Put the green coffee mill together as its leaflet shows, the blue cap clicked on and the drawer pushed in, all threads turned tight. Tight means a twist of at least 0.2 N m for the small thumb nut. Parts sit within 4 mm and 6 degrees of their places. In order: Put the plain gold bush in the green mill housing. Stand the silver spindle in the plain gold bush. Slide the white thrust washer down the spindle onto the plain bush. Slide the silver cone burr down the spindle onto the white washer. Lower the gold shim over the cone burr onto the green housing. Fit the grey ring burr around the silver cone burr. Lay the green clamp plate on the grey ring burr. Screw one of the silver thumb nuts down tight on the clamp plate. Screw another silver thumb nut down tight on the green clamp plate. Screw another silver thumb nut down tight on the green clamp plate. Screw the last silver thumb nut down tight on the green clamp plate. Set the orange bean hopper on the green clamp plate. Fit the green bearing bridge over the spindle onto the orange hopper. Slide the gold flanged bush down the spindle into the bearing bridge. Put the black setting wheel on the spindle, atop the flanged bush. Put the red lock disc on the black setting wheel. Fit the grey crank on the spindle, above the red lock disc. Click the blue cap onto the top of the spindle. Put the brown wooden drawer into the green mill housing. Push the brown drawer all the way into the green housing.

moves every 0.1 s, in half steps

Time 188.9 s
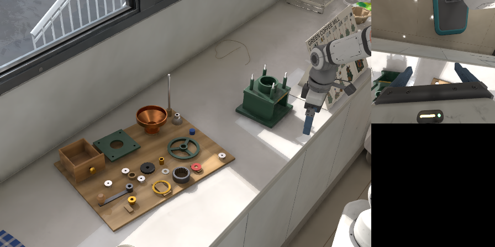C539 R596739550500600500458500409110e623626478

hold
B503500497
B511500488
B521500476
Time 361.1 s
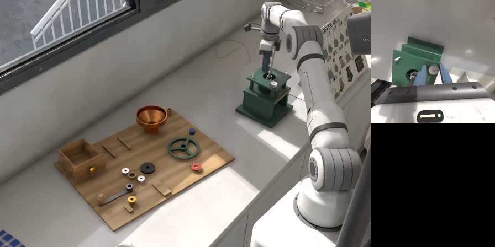C539 R578765666501600498520502598033e587685577

R500500500498386504500
R500500500498386504500
R500500500498384504500
R500500500500384504500
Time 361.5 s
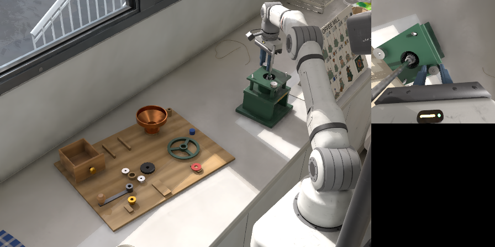C539 R578765666501600497441502581033e587685577

R500500500500386504500
R500500500499386502500
R500500500499384502500
R500498500499384502500
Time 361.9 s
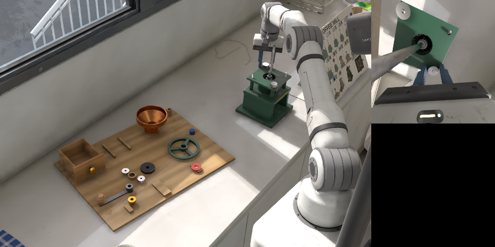C539 R578765666501600498401501510033e587685577

R501498498498386504500
R500498500498386504500
R500500500498384504500
R500500500501384503500
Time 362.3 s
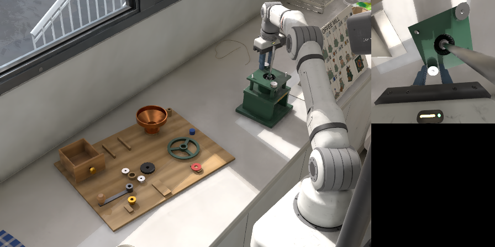C539 R578765666500600497425499433033e587685577

R501500498501384503500
R501500498498386504500
R500500500498386504500
R499500502499386502500
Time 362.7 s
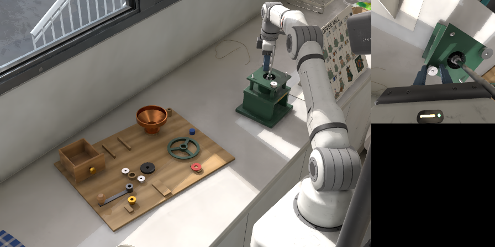C539 R578765666500600498499498400033e587685577

R500500500499384502500
R500500500498384504500
R502500501500384504500
R500500500500386504500
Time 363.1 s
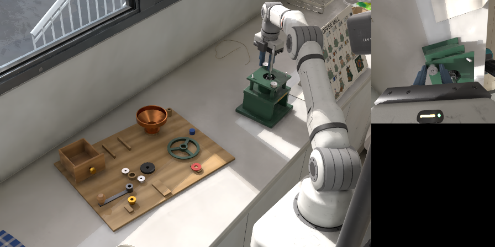C539 R578765666500600498574498432033e587685577

R498500499499386502500
R500500500499392502467
R500498500499430502500
R501498498499472502500
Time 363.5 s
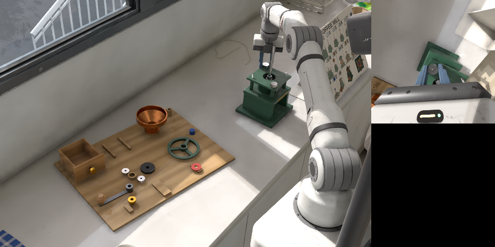C539 R578765666501600497599499488026e587685577

hold
hold
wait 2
R501500498501546498500
R501500498501594498500
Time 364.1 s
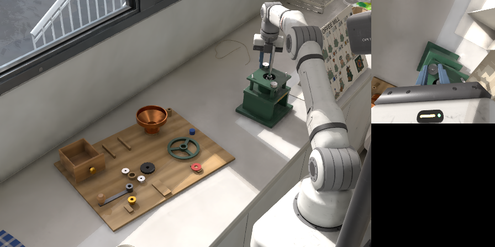C539 R578765666500600498597499477025e587685577

R501500498502614496500
R503500499500616496500
R503500499500616496500
R504500497500618496500
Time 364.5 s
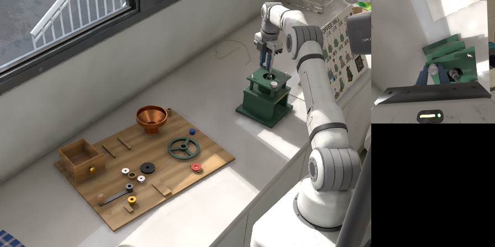C539 R578765666499600498549499413025e587685577

R504500497498618495500
R504500497498616495500
R505500496500616496500
R505500496499618497500
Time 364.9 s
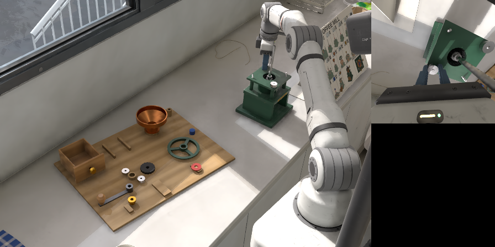C539 R578765666500600499469499405025e587685577

R505500496499618497500
R503500495499616497500
R503500495499616497500
R504500493500618496500
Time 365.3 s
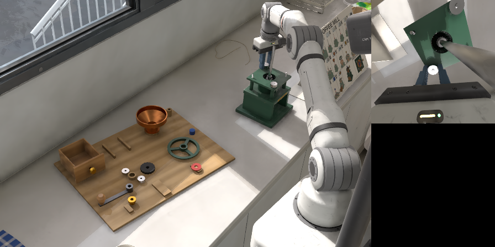C539 R578765667500600499409499459025e587685577

R502500492498618495500
R502500492497616496500
R501500494499616497500
R501500494499618497500
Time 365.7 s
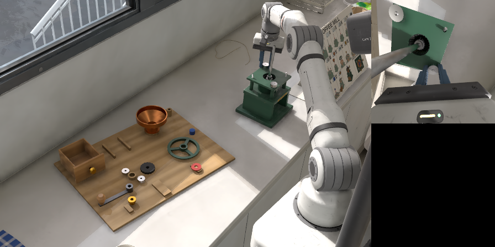C539 R578765667500600499409500541025e587685577

R499500493497618496500
R499500493497616496500
R498500495498616495500
R498500495497618496500
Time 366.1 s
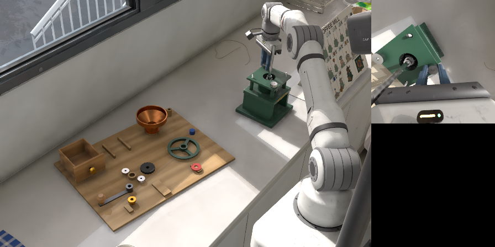C539 R578765666500600499469501595025e587684577

R498502495499618497500
R500502496499616497500
R500502496499616497500
R499502497499618497500
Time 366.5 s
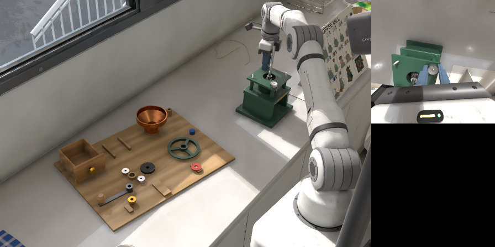C539 R578765666500600499549501587025e587685577

R499502497499618497500
R499502497500602496510
R499502497499524497508
R501502498498440499500
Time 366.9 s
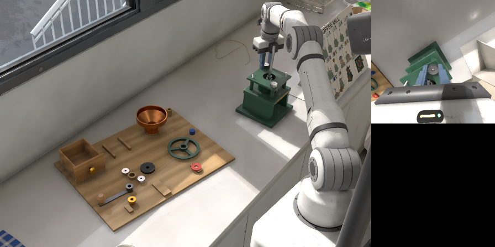C539 R578765666500600498589501545025e587685577

R501502498499394502500
R499502497498384504500
R499502497498384504500
R499502497496384503500
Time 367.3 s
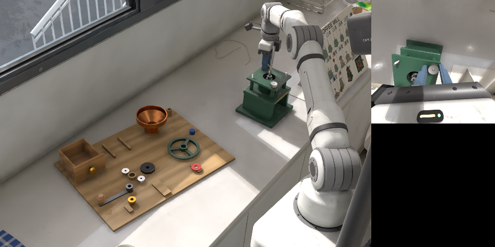C539 R578765666501600499530501595033e587684577

R498502499496386503500
R497502501498386504500
R498502499498384504500
R498502499498384504500
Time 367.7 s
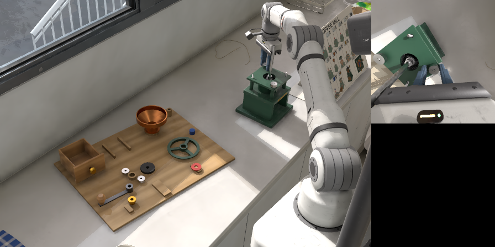C539 R578765666501600498450502587033e587685577

R498502499498384504500
R498502499498384504500
R498502499498384504500
R498502499499386502500
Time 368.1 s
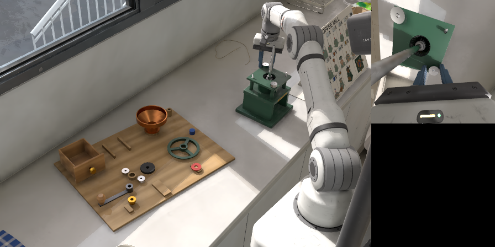C539 R578765666500600498402501521033e587685577

R498502499499386502500
R498502499499386502500
R501502498498384504500
R501502498498384504500
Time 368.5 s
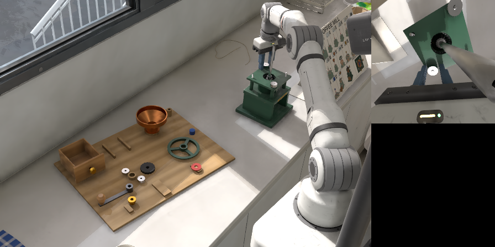C539 R578765666500600498418499442033e587685577

R500502500499384502500
R498502504499386502500
R497502501498386504500
R499502502498384504500
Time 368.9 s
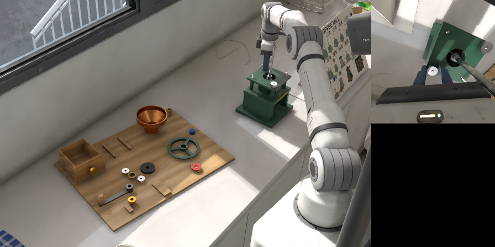C539 R578765666501600498487498401033e587685577

R498502499498384504500
R497502501498384504500
R498502499498384504500
R498502499498392504467
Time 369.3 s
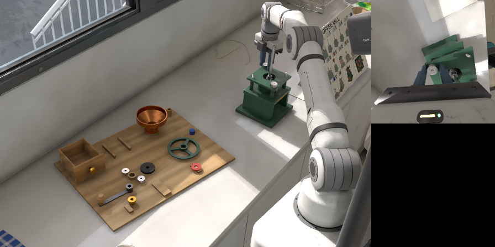C539 R578765666501600498565498424033e587685577

R498502499499430502500
R498502499499472502500
hold
hold
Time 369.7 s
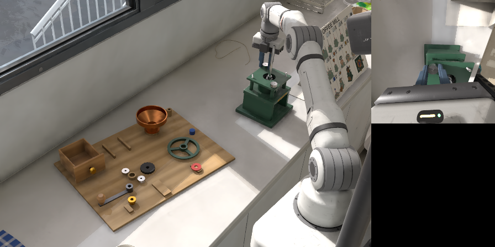C539 R578765666501600498586498448025e587685577

hold
hold
R503502499500548500500
R503502499501594498500
R504502497500616496500
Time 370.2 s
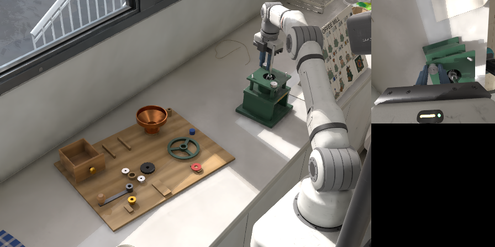C539 R578765666500600498558499418025e587685577

R504502497500618496500
R504502497500618496500
R504502497499618497500
R505502496499618497500
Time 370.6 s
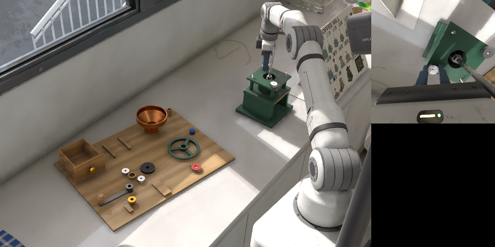C539 R578765666500600499478499402025e587685577

R505502496499618497500
R505502496498618495500
R503502495497618496500
R504502493499618497500
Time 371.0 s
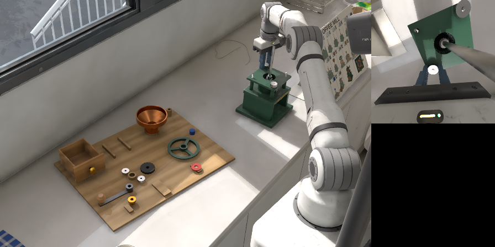C539 R578765667500600498413499451025e587685577

R504502493499618497500
R502502492499618497500
R502502492497618496500
R501502494497618496500
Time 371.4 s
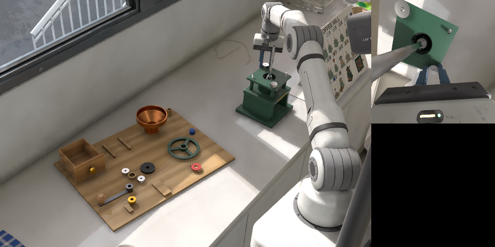C539 R578765666500600499405500531025e587685577

R501502494497618496500
R501502494500618496500
R500502496500612496500
R502502496499574497500
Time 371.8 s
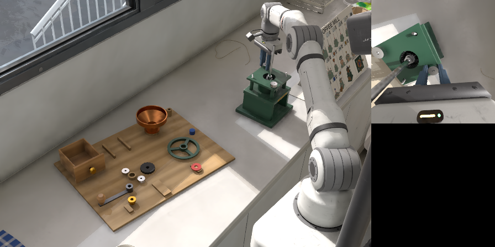C539 R578765666500600499454501589025e587684577

R504502497498532499500
hold
hold
R505502498499540497500
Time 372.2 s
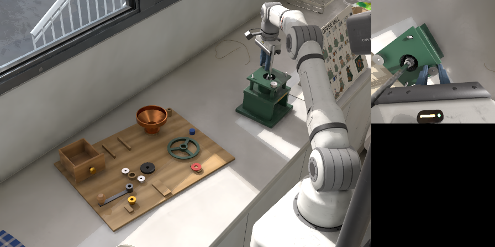C539 R577765666500600499460501592025e587685577

R505502498499578497500
R506502497499594497500
R506502497499596497500
R505502496497598496500
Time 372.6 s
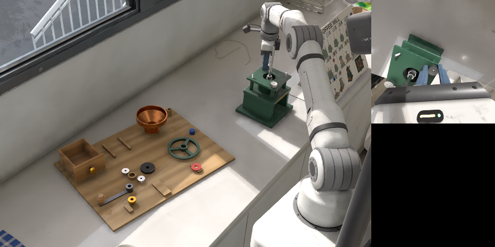C539 R578765666500600499523501597025e587684577

R505502496497590496500
R505502496498560499500
hold
R503502495498508499500
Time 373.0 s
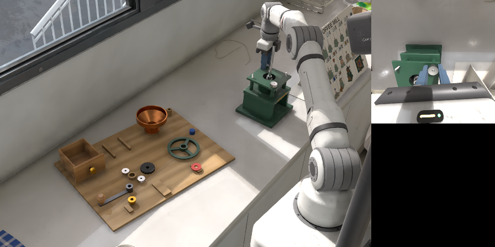C539 R578765666500600499554501584025e587685577

hold
hold
R501498498500500500500
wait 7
R500498500500500500510
hold
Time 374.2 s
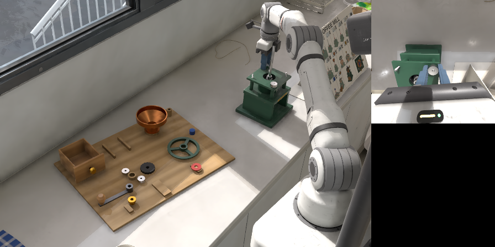C539 R578765666500600499553501584026e587685577

hold
hold
hold
R501494498498502499500
R503484495498504499500
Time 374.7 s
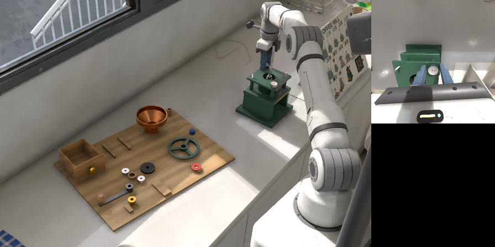C539 R578764666501600498554501584035e587685577

R501460494
R498432492500500500507
R478434477500488500500
R455462453500470500500
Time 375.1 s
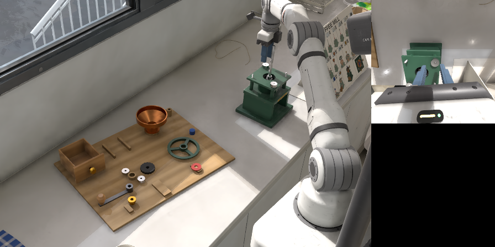C539 R576753664501600498552501585039e586679574

R436490434500456500500
R426502422500448500500
R422508417500446500500
R422510417500448500500
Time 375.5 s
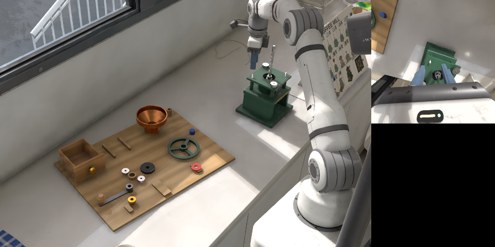C539 R561753649502600499520501598042e579664563

R422510417499448502500
R422512417499448502500
R422512417499448502500
R421512419500448500500
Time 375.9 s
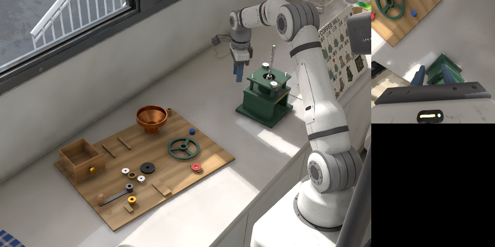C539 R545756631501600500482500598042e572655553

R421514419500448500500
R421516419499448502500
R422518417499448502500
R423520420499448502500
